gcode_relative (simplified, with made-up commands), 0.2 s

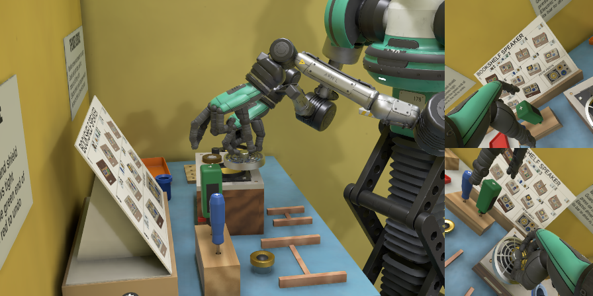R 411 -174 186, 2 -1 -100, 96 -28 2, 9, tips 17 31 107, 18 63 108, 6 46 62, -10 43 55, -22 42 51. L 541 -57 270, 10 -4 -99, -91 40 -11, 96, tips 15 12 123, 24 -103 125, 6 -106 126, -10 -40 66, -21 -39 60. Base. Camera 1107 857 593, -50 -81 -30, -85 53 -2

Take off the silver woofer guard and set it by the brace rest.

T1 G91 G1 X-31.6 Y25.4 Z-8.8 A0.4 B-1.2 C-7.5 S0.0
T1 M100 (thumb) -0.1 -1.3 0.9
T2 G91 G1 X19.4 Y-0.3 Z-8.8 A1.6 B3.8 C-0.1 S96.0
